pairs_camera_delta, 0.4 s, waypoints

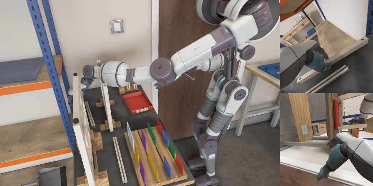R 189 -75 1615, -42 29 86, -78 37 -51, 119, tips 21 -14 152, 30 130 154, 6 130 154. L -392 72 1329, 4 85 52, 96 -17 20, 13, tips 21 -44 155, 31 -78 156, 4 -77 156. Base. Camera 774, -4 -85 -53

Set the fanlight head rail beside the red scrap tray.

R: position x=+1 y=+0 z=+0 thumb thumb_x=+0 thumb_y=+0 thumb_z=+0 index index_x=+0 index_y=+0 index_z=+0 middle middle_x=+0 middle_y=+0 middle_z=+0 | L: position x=+23 y=-124 z=-105 rotation rx=+0.1 ry=+0.0 rz=-0.1 grip=-13 thumb thumb_x=+3 thumb_y=-29 thumb_z=-11 index index_x=-1 index_y=+16 index_z=-5 middle middle_x=+2 middle_y=+15 middle_z=-7 | base forward=+0 left=+0 turn_left=+0.0
